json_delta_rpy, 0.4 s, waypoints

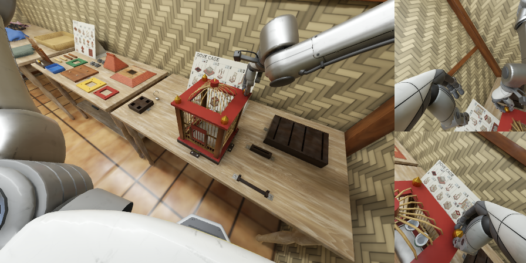R 644 -21 277, 0 1 -100, 100 7 0, 16, tips 16 35 134, 26 68 136, 7 67 135, -11 46 61. L 634 149 581, 22 -26 -94, -60 72 -34, 42, tips 14 -22 134, 25 -80 135, 7 -80 135, -11 -80 131. Base. Camera 130 24 583, 61 20 -77, 31 -95 0

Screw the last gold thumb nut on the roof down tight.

{"right": {"position": {"x": -0.2, "y": 1.4, "z": 1.0}, "rotation": {"roll": -0.5, "pitch": -0.3, "yaw": -30.7}, "grip": 0.01, "thumb": {"thumb_x": 1.1, "thumb_y": 19.2, "thumb_z": -7.1}, "index": {"index_x": -2.6, "index_y": -12.6, "index_z": -4.3}, "middle": {"middle_x": -0.2, "middle_y": -9.9, "middle_z": -4.1}, "ring": {"ring_x": -0.2, "ring_y": -0.1, "ring_z": 0.1}}, "left": {"position": {"x": 0.0, "y": 1.0, "z": -0.1}, "rotation": {"roll": 0.0, "pitch": -0.1, "yaw": 0.0}, "thumb": {"thumb_x": -0.4, "thumb_y": 0.0, "thumb_z": -0.1}, "ring": {"ring_x": 0.0, "ring_y": -0.6, "ring_z": 0.0}}}
